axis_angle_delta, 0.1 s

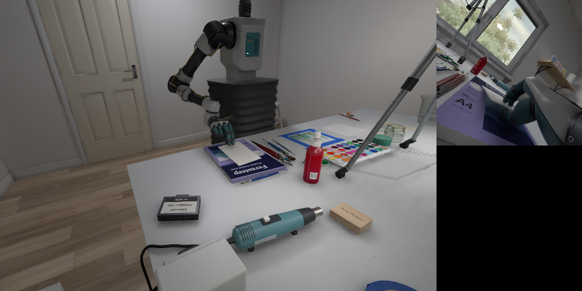R 335 -300 781, 73 -12 -68, 67 -12 74, 9, tips 14 35 124, 24 58 125, 6 58 125, -10 43 56, -22 42 52. Camera 1019 -703 1108, -82 42 -39, 47 88 -4

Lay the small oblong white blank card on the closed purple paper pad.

position: -1.2 -0.1 0.2; rotation: 0.11 0.99 -0.04 2.3; gripper: 2.3; thumb: 0.1 -0.7 0.0; index: 0.0 0.8 0.0; middle: 0.0 0.8 0.0; ring: 0.0 -0.2 0.5; little: 0.1 -0.2 0.4
